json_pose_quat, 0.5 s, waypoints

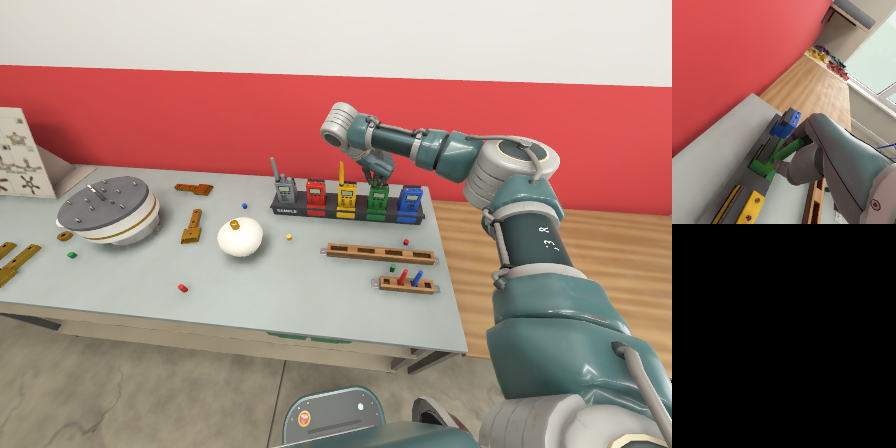R 628 -212 952, 16 -3 -99, -16 -99 1, 1, tips 14 36 124, 16 58 125, 7 45 62, -10 43 56, -22 42 51. Base. Head -9 50. Camera 131 -15 1381, 63 -10 -77, -16 -99 0
{"arm": {"position": [0.628, -0.212, 0.952], "rotation": [0.010, 0.993, -0.079, 0.083], "gripper": 0.001, "thumb": [0.014, 0.036, 0.124], "index": [0.016, 0.058, 0.125], "middle": [0.007, 0.045, 0.062], "ring": [-0.010, 0.043, 0.056], "little": [-0.022, 0.042, 0.051]}, "base": [0.000, 0.000, 0.000], "head": [-0.161, 0.874]}

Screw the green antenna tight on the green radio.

{"arm": {"position": [0.628, -0.212, 0.953], "rotation": [0.012, 0.989, -0.120, 0.081], "gripper": 0.000, "thumb": [0.017, 0.050, 0.119], "index": [0.018, 0.044, 0.120], "ring": [-0.010, 0.044, 0.055], "little": [-0.021, 0.042, 0.051]}}
